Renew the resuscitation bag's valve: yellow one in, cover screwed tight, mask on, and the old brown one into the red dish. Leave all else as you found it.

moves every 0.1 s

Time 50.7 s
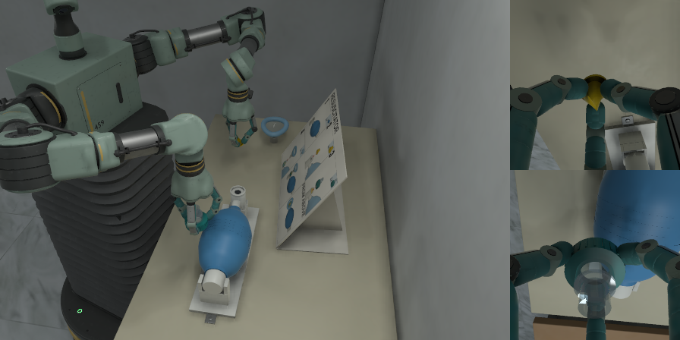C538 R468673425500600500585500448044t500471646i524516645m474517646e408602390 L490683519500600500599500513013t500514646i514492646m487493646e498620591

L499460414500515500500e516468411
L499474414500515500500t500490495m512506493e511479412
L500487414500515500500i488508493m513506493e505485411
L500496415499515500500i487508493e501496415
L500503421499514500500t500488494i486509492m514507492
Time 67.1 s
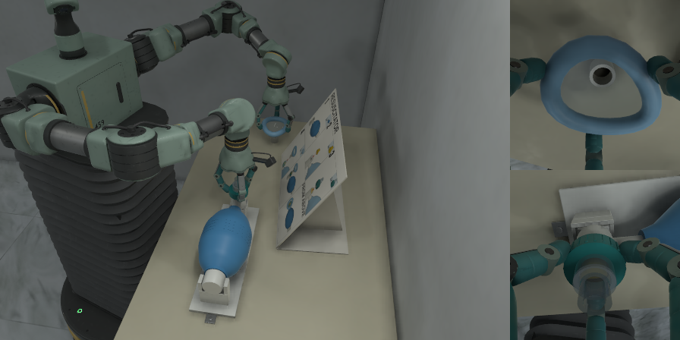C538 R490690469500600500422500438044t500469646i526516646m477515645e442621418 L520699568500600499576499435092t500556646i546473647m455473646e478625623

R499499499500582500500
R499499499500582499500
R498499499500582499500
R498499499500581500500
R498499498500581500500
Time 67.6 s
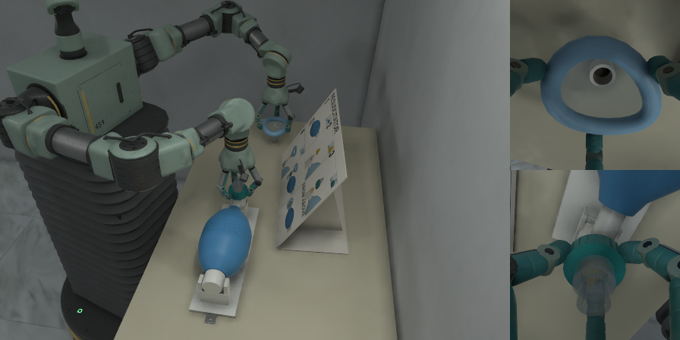C538 R490690469500600500408500540044t500469646i526516645m476515645e442627418 L520699568500600499576499435092t500556646i546473647m455473646e478625623

R499499498500581500500e502521501
R499499498500582500500
R498499498500582500500
R498499498500582500500
R498499499500581500500
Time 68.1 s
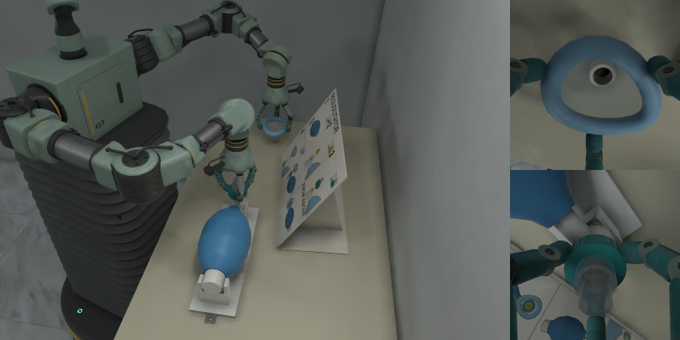C538 R490690469500600500491500600044t500469645i526517645m476515645e442634418 L520699568500600499576499435092t500556646i546473647m455473646e478625623

R498499499500579500500
R499499499500575500500
R499499499500560500500 Lm549534474
R499498499500543500500t500529486i466478478m533480478
R498498500500524500500t500510497i487491495m513492495
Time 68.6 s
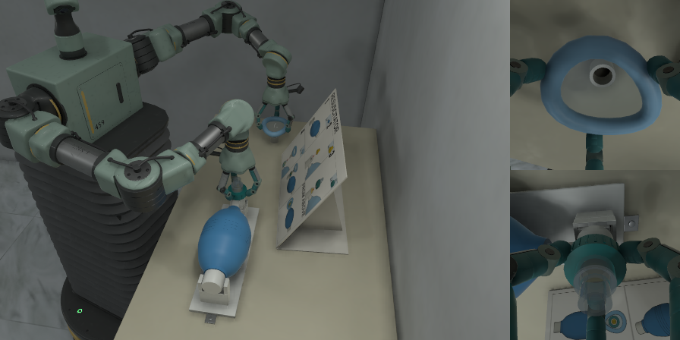C538 R490690469500600500573500568044t500469645i526516645m477515645e442641418 L520699568500600500576499435092t500556646i546473647m455473646e478625623

Rt500499500i500501500m500500501
R498498500t500498500i501501500m498501500
R498499500500500500500t500498500i502502500m497501500
R498499500500494500500t500497500i502502500m498501499
R499499500500486500500m498501500
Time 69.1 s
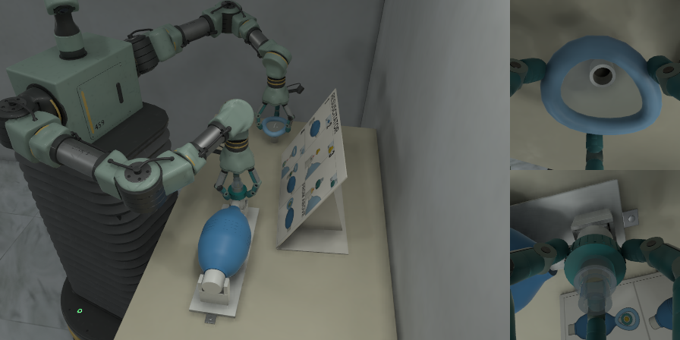C538 R490690469500600500579500561051t500465646i529518646m473517646e442641419 L520699568500600500576499435092t500556646i546473647m455473646e478625623

R499499500500467500500t500499500
R499499499500449500500t500501500
R499498499500433499500t500500501i502500500m497501500
R499498499500425500500t500499500m496501500e501484500
R499498500500421500500t500498500
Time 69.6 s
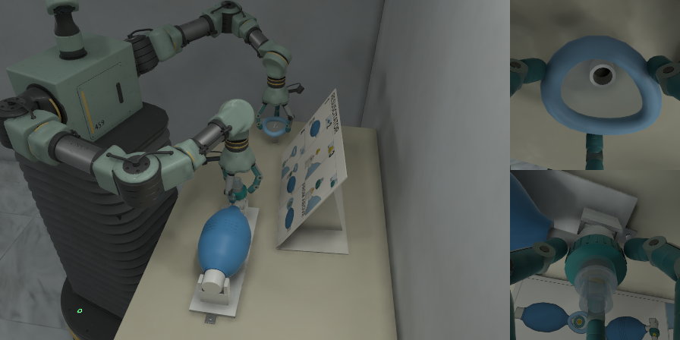C538 R490690469500600500527500596056t500464646i531519646m470519646e442636418 L520699568500600499576499435092t500556646i546473647m455473646e478625623

R498499500500419500500t500498500m497500500
R498499500500419500500i501500501m498500501
R498499500500419500500
R499498500500419500500
R499498500500419500500
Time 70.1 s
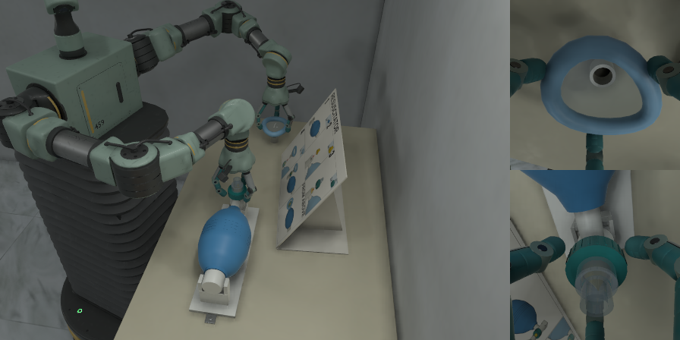C538 R490690469500600500437500578060t500462646i533519647m467519647e442629418 L520699568500600499576499435092t500556646i546473647m455473646e478625623

R499498499500419500500
R499499499500419500500 Li451531478m549535474
R498499499500419500500
R499499500500418500500e500489503
R499499500500418500500
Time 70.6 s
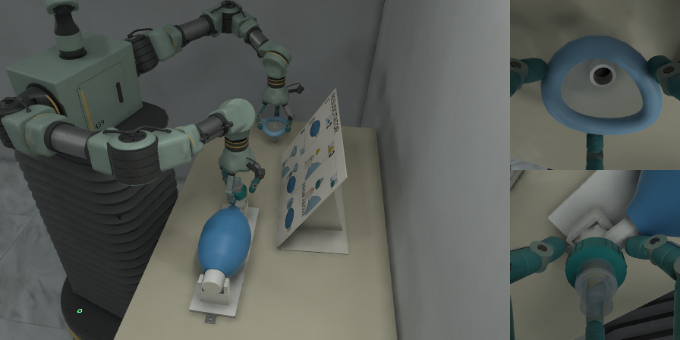C538 R490690469500600499404500471060t500462646i533519647m467519647e442622418 L520699568500600500576499435092t500557646i545473647m455474646e478625623

R499499500500422500500
R498498499500443500500
R498498499501466500500
hold
hold
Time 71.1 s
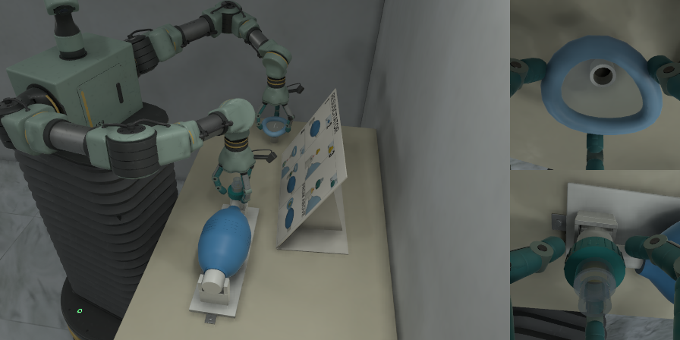C538 R490690469500600500447500415060t500462646i533519647m467519647e442619419 L520699568500600500576499435092t500557646i545473647m455474646e478625623

hold
R499499500
R499499500500497500500
R499499500500479500500
R499499500500459500500t500503501i496497500m504498500
R499499499500454500500t500504501i495497500m505497500
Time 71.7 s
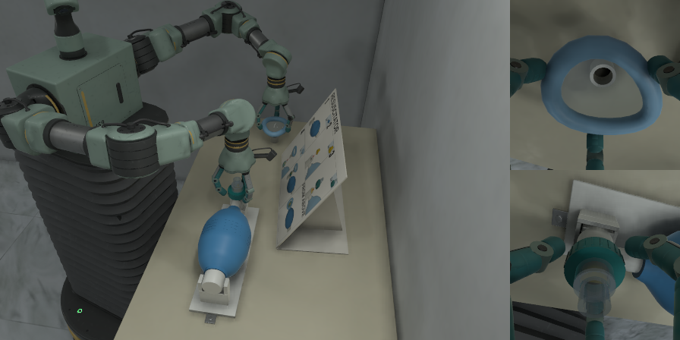C538 R490690469500600500462500408058t500463646i532519647m468519647e442619419 L520699568500600500576499435092t500557646i545473647m455474646e478625623

R499499499500462499500t500505500i495497500m505497500
R499499499500478499500t500506500i495497500m505497500
R499498500500489499500t500506500i495497500m501500500
Rt500501499i498499499m502499499
Rt500516494i481489491m521489491
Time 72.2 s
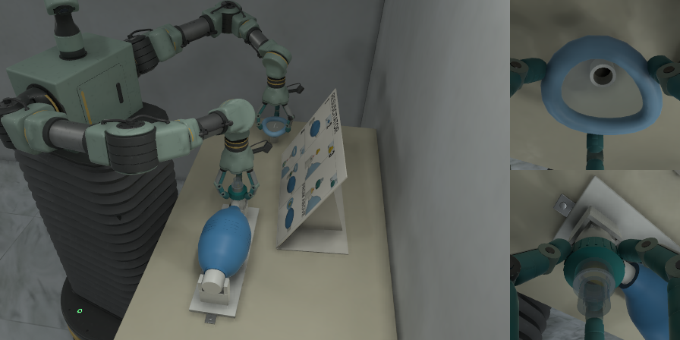C538 R490690469500600500495500400049t500468647i527516647m470516647e441617419 L520699568500600500576499435092t500557646i545473647m455474646e478625623

R498499499t500530485i465479477m538479477 Li452531479
Rt500539477i456473463m547474463
Rt500538478i456474464m545475464
R499498500500502500500m544475465
R499498499500511500500 L499495499
R499498499500523500500m544475465 L499490499
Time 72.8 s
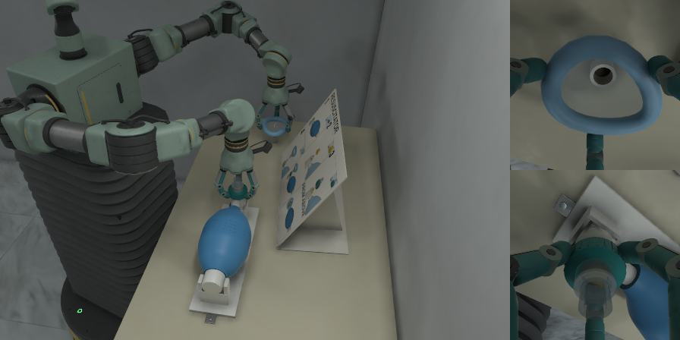C538 R490690469500600500495500400044t500470646i525516646m474515646e441617419 L520699568500600500576499435092t500557646i546473647m455474646e478625623

R498498499500542500500 L499477499
R498498499500559500500 L498463500
R497499499500571500500e502514499 L498452500
R498499499500577500500 L498445500
R498499500500578500500 L498442499
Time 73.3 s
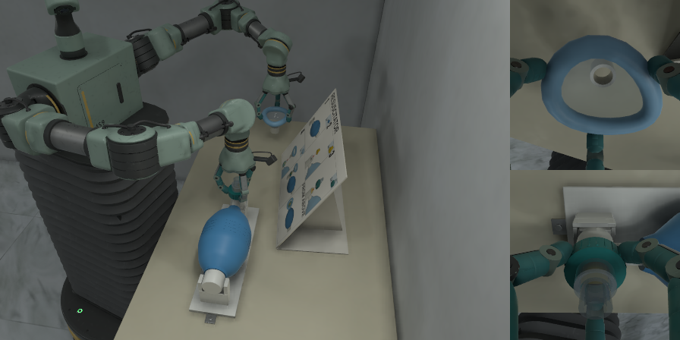C538 R490690469500600500429500430044t500470645i525516646m474515646e442621418 L520687568501600499576499435092t500557646i546473647m455474646e477622624

R498499499500579500500 L499441499
R498499500500579500500 L499441499
R498498500500579500500 L499443500
R498499500500579500500 L498446499
R498498500500579500500e501519500 L498453500
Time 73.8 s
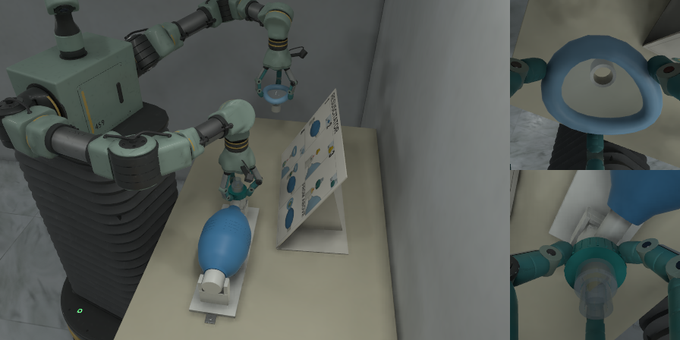C538 R490690469500600500403500526044t500470645i525516646m474515646e442626418 L520665568501600499576499435092t500557646i545473647m455474646e476615623

R498499500500579500500t500536479i457472464 L498466499
R498499500500579500500 L498479500
R499499500500579500500 Li453530479
R499498500500579500500
R499498500500579500500
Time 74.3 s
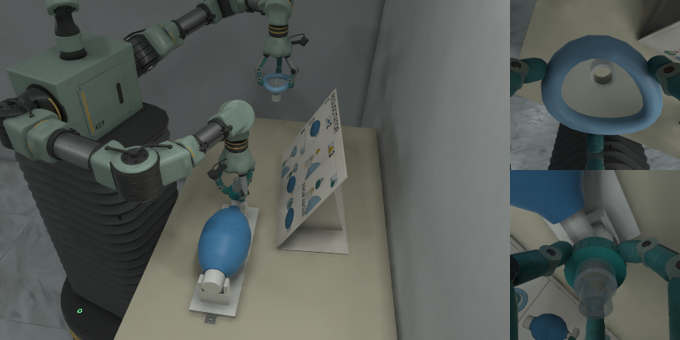C538 R490690469500600500474500596044t500470645i526515646m474516646e442633417 L520657568500600500576499435092t500557646i546473647m455474646e476612622

R498498500500577500500
R498499500499567500500
R498498500499555500500
R498498500500542500500
R498498499500532500500t500537479i456474465m542474466
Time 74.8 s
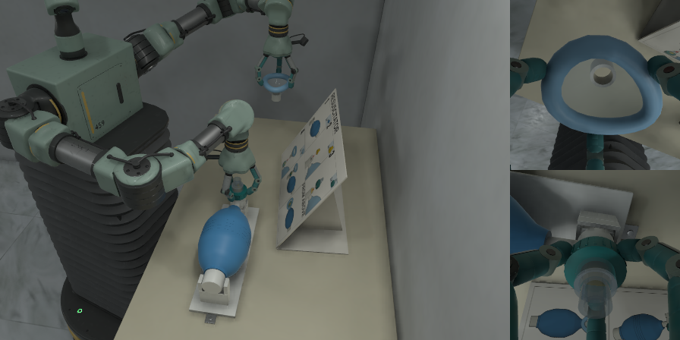C538 R490690469500600500556500583044t500470645i527513646m476517646e442638418 L520657568500600500576500435092t500557646i546473647m455474646e476612622

R498498499500521500500i454476464m541471466
Ri452480465m538469467e501506503
hold
Ri451482464m537467467 Li454531480m550534473
hold
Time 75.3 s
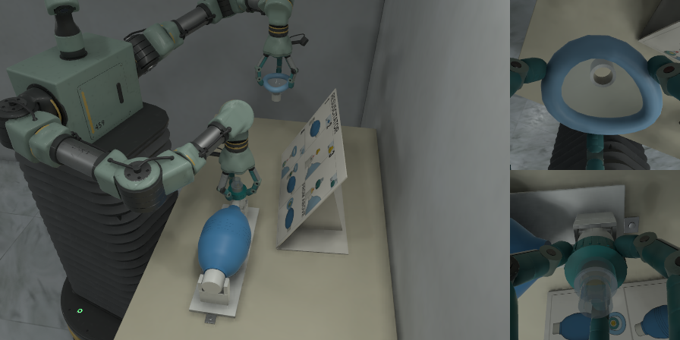C538 R490690469500600500569500572044t500470645i529510646m478520645e442641418 L520657568500600500576500435092t500557646i546473647m455474646e476612622

Ri451482464m536466467
hold
Ri450483464m536465467
R499498500500502500500
R499498500500507500500
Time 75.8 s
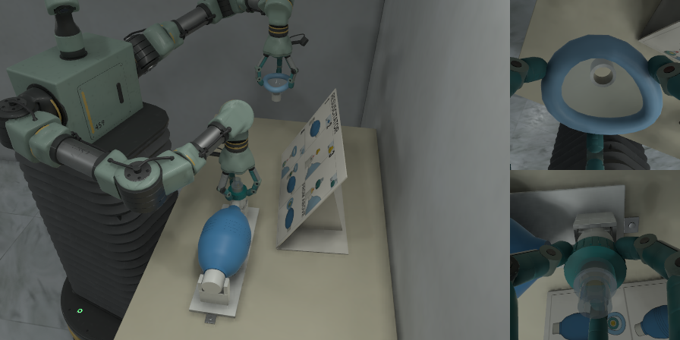C538 R490690469500600500569500572044t500470645i528512646m477518645e442641418 L520657568500600500576500435092t500557646i546474647m455474646e476612622

R499498500500514500500
R498498500500519500500i451483464m537464466
R498498500500521500500
R498498500500516500500
Rt500529486i458483473m533470474
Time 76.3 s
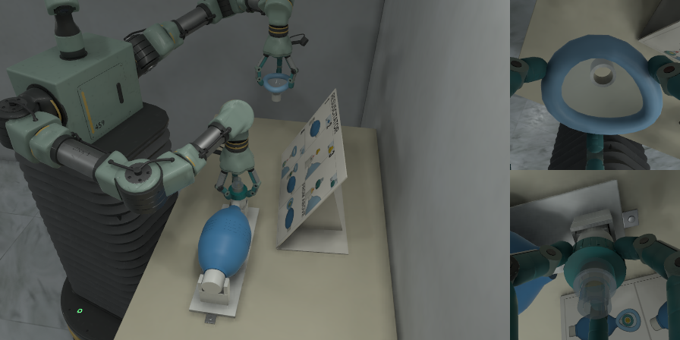C538 R490690469500600500581500558044t500470645i528511646m477519646e442642419 L520657568500600500576500435092t500557646i546474647m455474646e476612622

Rt500510497i485495495m512489495
Rt500499500i500502500m499499500
Rt500498500i501503500m497500500
Rt500497500i501504500m496500500
Rt500497500i502503500m496500500 Li454529481m549535473
